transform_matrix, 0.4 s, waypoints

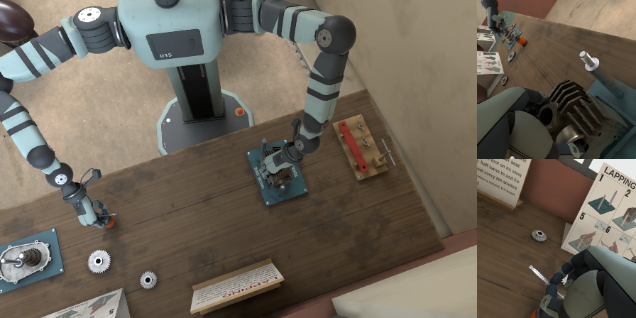R 539 -283 112, 0 37 -93, 100 -2 -1, 0, tips 15 31 90, 16 44 91, 6 36 57, -8 35 51. L 442 252 101, -2 12 -99, -19 97 12, 49, tips 15 -9 104, 18 -71 105, 4 -70 105, -10 -76 102. Base. Camera 802 117 1335, -31 2 -95, 12 99 -2
right matrix: 0.020 1.000 -0.003 0.539 0.929 -0.018 0.370 -0.283 0.370 -0.010 -0.929 0.112; gripper: 0.000; thumb: 0.015 0.031 0.090; index: 0.016 0.044 0.091; middle: 0.006 0.036 0.057; ring: -0.008 0.035 0.051
left matrix: -0.982 -0.187 -0.015 0.442 -0.187 0.975 0.123 0.252 -0.008 0.124 -0.992 0.101; gripper: 0.049; thumb: 0.015 -0.009 0.104; index: 0.018 -0.071 0.105; middle: 0.004 -0.070 0.105; ring: -0.010 -0.076 0.102
base: 0.000 0.000 0.000

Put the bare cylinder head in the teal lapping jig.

right matrix: 0.019 1.000 0.001 0.537 0.929 -0.018 0.370 -0.284 0.370 -0.007 -0.929 0.112; thumb: 0.015 0.033 0.090; index: 0.016 0.043 0.090
left matrix: -0.983 -0.184 -0.006 0.443 -0.183 0.976 0.118 0.251 -0.015 0.117 -0.993 0.106; gripper: 0.034; thumb: 0.018 -0.052 0.089; index: 0.018 -0.045 0.101; middle: 0.001 -0.060 0.103; ring: -0.009 -0.066 0.102
base: 0.000 0.000 -0.001
